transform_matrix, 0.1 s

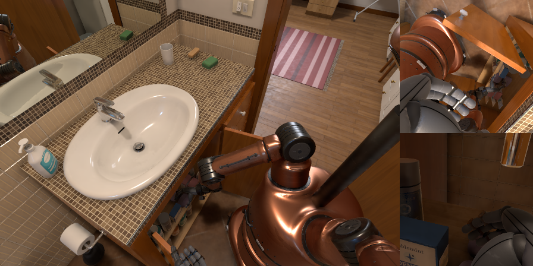R 448 -286 71, 60 41 -69, 64 -76 11, 59, tips 13 4 105, 17 75 105, 4 75 105, -10 76 102. L 485 75 650, 30 -87 -38, 45 -22 86, 30, tips 13 -18 104, 17 -60 105, 4 -61 106, -10 -61 102. Camera 462 198 1249, -15 -61 -78, -97 25 -1
right matrix: 0.480 0.642 0.598 0.448 0.506 -0.759 0.409 -0.286 0.717 0.106 -0.689 0.071; gripper: 0.059; thumb: 0.013 0.004 0.105; index: 0.017 0.075 0.105; middle: 0.004 0.075 0.105; ring: -0.010 0.076 0.102
left matrix: 0.837 0.455 0.305 0.485 0.435 -0.215 -0.874 0.075 -0.332 0.864 -0.378 0.650; gripper: 0.030; thumb: 0.013 -0.018 0.104; index: 0.017 -0.060 0.105; middle: 0.004 -0.061 0.106; ring: -0.010 -0.061 0.102

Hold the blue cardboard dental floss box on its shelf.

right matrix: 0.482 0.676 0.557 0.462 0.496 -0.735 0.462 -0.276 0.722 0.054 -0.690 0.062; gripper: 0.056; thumb: 0.013 0.007 0.105; index: 0.017 0.073 0.105; middle: 0.004 0.074 0.105; ring: -0.010 0.075 0.102
left thumb: 0.013 -0.018 0.105; index: 0.017 -0.061 0.105
